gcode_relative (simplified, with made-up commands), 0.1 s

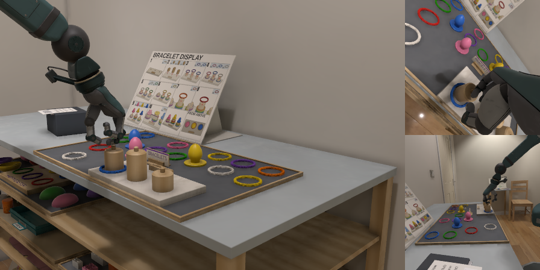R 398 191 883, -11 -23 -97, 74 63 -24, 5, tips 17 32 106, 18 61 108, 6 43 70. Base. Camera 551 -781 1135, 7 97 -23, 100 -7 0

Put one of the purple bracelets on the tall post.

G91 G1 X0.0 Y0.0 Z0.0 A0.0 B0.0 C0.0 S5.5
M100 (middle) 0.0 0.5 1.4
